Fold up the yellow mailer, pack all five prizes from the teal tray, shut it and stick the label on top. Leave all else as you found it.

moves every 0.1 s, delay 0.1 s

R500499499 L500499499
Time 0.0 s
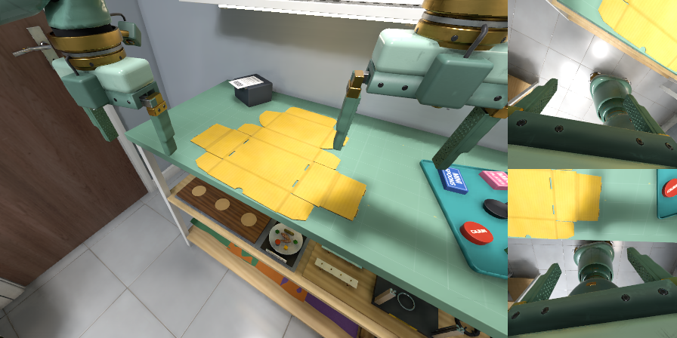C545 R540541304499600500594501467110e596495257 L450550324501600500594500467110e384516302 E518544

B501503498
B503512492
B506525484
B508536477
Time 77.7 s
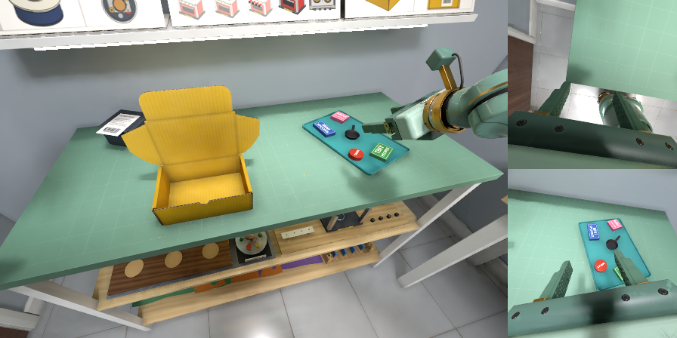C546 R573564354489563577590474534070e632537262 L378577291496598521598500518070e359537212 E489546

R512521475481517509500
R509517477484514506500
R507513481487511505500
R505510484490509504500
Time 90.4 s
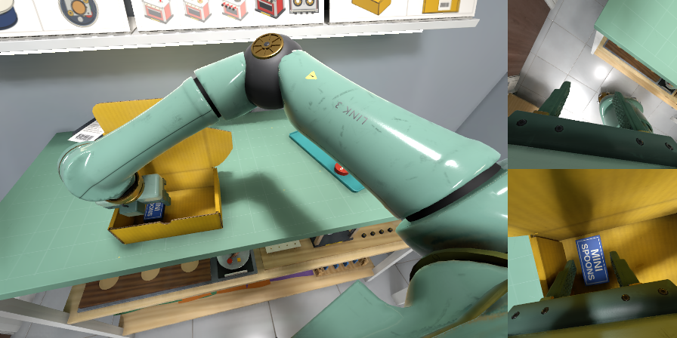C546 R436601326494593537599500515057e505524325 L365577247489598518586500550070e375537166 E468546

R508450500
R521457502499498500500
R536470504499496499500
R548486505499495499500
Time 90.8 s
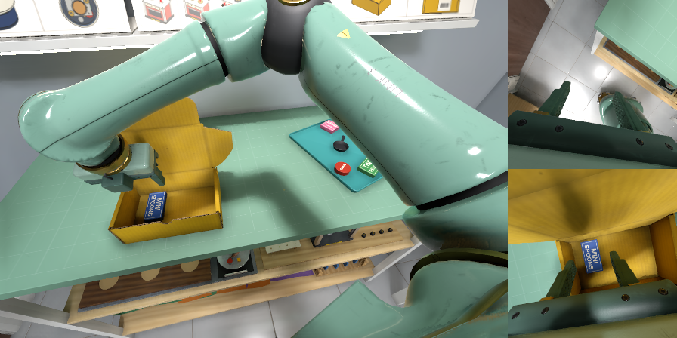C546 R440581326494593536599500517057e512511325 L365577247489598518586500550070e375537166 E468546

R554497505498494499500
R556501505498494498500e554502519
R557501505498494498500
R557501506498493498500
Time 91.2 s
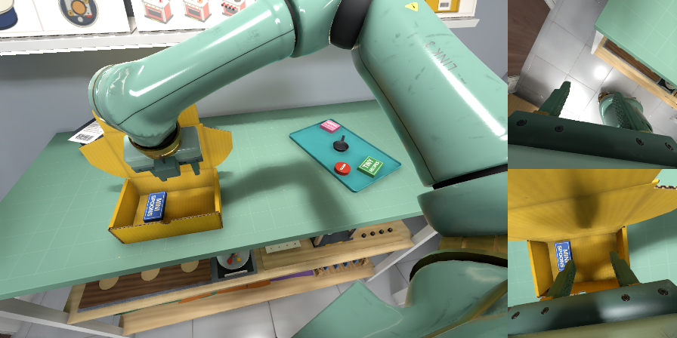C546 R462577328491594534597500525057e533507332 L365577247489598518586500550070e375537166 E468546

R556501507498493498500
R556502508498494498500
R555502510498494498500
R555502512498494498500
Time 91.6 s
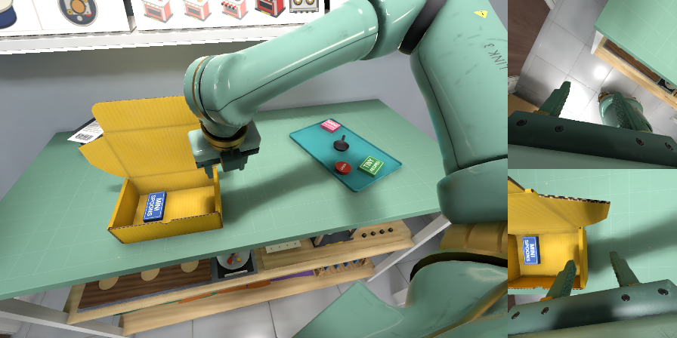C546 R485577330489595531594499535057e560511335 L365577247489598518586500550070e375537166 E468546

R555503513498494499500
R555503514498494499500
R555504515499494498500
R554504516499494498500
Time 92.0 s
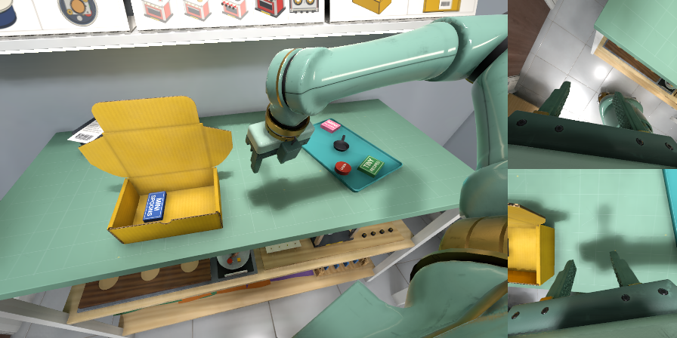C546 R509578336487595527590500544057e588520328 L365577247489598518586500550070e375537166 E468546

R553503516498494498500
R554503517498494498500
R554504517499494498500
R554504517499494498500
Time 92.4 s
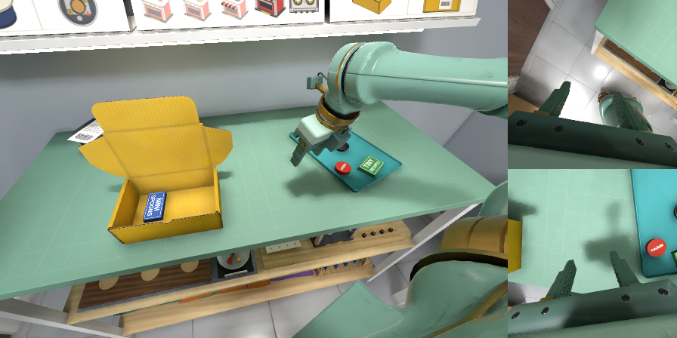C546 R532579342486596523585500552057e610533312 L365577247489598518586500550070e375537166 E468546

R554504517498494498500
R554504518498494498500
R554504517499494498500
R555503517499493498500e509516476
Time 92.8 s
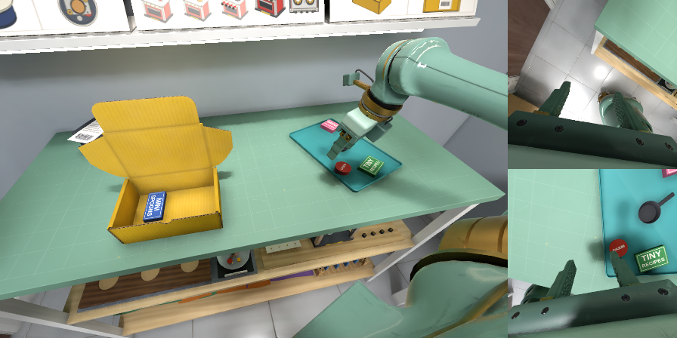C546 R554580349485597520580500560057e620543296 L365577247489598518586500550070e375537166 E468546

R554504517499494498500e505515483
R553507517499494498500e504511486
R545515514499495498500e503510488
R531523509499497499500
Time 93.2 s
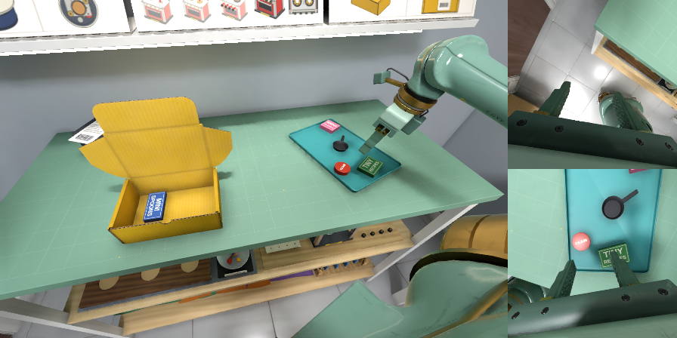C546 R579583357485598516573500568057e623550286 L365577247489598518586500550070e375537166 E468546

R517522505
R508512502500499499500
hold
R501500499500500499500
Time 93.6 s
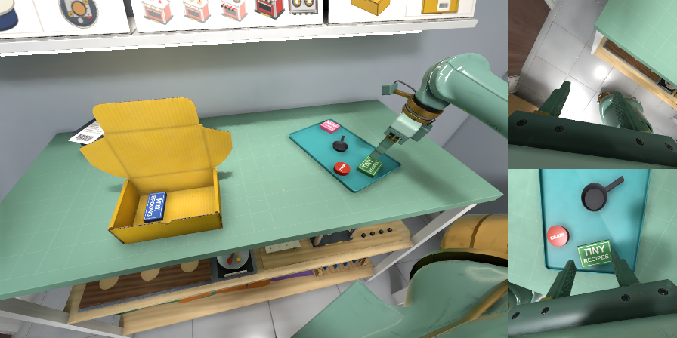C546 R586590359485598515571501570057e623552285 L365577247489598518586500550070e375537166 E468546

hold
hold
R500508500500500500539
R501516500500501500500
